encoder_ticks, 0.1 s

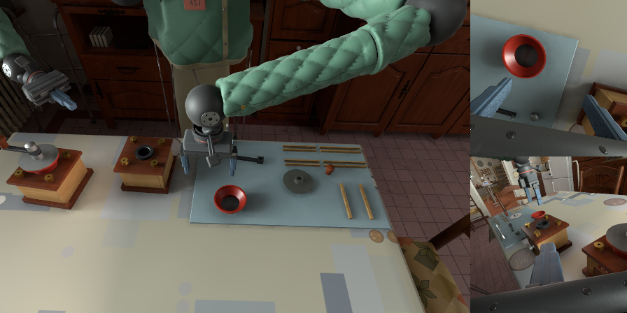R joints 52 124 -104 142 35 34 19, 332 -452 186, 72 65 -22, 67 -74 0, 0. L joints 96 19 -106 111 90 -74 -105, 622 -104 139, 0 -1 -100, -29 -96 1, 106. Torso joints 646. Base. Camera 1078 -175 716, -63 19 -75, 26 97 3
2638,3455,862,3664,2446,2432,2267,0,3143,2263,841,3314,3073,1205,852,106,646,0,0,2048

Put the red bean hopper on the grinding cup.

2637,3455,863,3664,2446,2433,2268,0,3134,2288,831,3302,3063,1206,822,106,646,0,0,2048
